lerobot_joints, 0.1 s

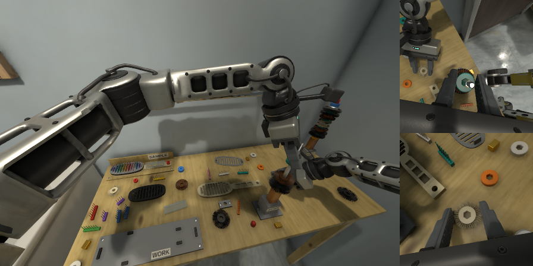R joints 80 48 -110 74 -40 42 -80, 531 -202 777, 17 65 -74, 97 -26 0, 41. L joints 97 2 -86 77 -67 71 -34, 407 -158 1003, -15 -48 -86, -95 30 0, 28. Torso joints 357. Base. Camera 126 18 1247, 80 17 -58, 21 -98 0
{"right_j1.pos": 80.3, "right_j2.pos": 48.0, "right_j3.pos": -110.5, "right_j4.pos": 73.6, "right_j5.pos": -39.9, "right_j6.pos": 42.0, "right_j7.pos": -80.4, "right_grip.pos": 37, "left_j1.pos": 97.4, "left_j2.pos": 2.2, "left_j3.pos": -85.8, "left_j4.pos": 76.8, "left_j5.pos": -67.3, "left_j6.pos": 70.5, "left_j7.pos": -34.1, "left_grip.pos": 25, "t1.pos": 357.0, "forward.pos": 0.0, "left.pos": 0.0, "turn_left.pos": 0.0}

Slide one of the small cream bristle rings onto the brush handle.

{"right_j1.pos": 80.5, "right_j2.pos": 48.1, "right_j3.pos": -110.5, "right_j4.pos": 73.8, "right_j5.pos": -39.9, "right_j6.pos": 42.0, "right_j7.pos": -80.2, "right_grip.pos": 34, "left_j1.pos": 94.0, "left_j2.pos": 2.9, "left_j3.pos": -88.2, "left_j4.pos": 78.6, "left_j5.pos": -70.1, "left_j6.pos": 67.2, "left_j7.pos": -34.5, "left_grip.pos": 21, "t1.pos": 357.1, "forward.pos": 0.0, "left.pos": 0.0, "turn_left.pos": 0.0}
